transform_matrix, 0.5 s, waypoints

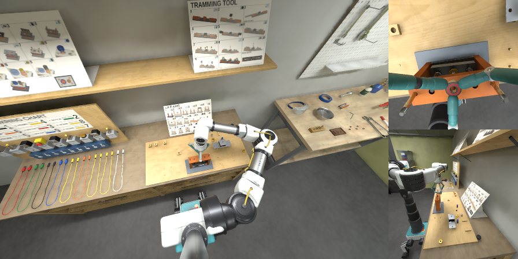R 397 -134 182, 1 1 -100, -63 -77 -1, 17, tips 0 -15 166, 13 7 167, -13 7 167. Base. Camera 50 -24 1087, 53 -11 -84, -21 -98 0
matrix: 0.774 -0.634 0.013 0.397 -0.634 -0.774 0.005 -0.134 0.007 -0.012 -1.000 0.182; gripper: 0.017; thumb: 0.000 -0.015 0.166; index: 0.013 0.007 0.167; middle: -0.013 0.007 0.167
base: 0.000 0.000 0.000

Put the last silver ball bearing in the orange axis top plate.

matrix: 0.859 -0.511 0.001 0.362 -0.511 -0.859 0.001 -0.134 0.001 -0.001 -1.000 0.178; gripper: 0.002; thumb: 0.000 -0.012 0.165; index: 0.008 0.005 0.164; middle: -0.008 0.005 0.164
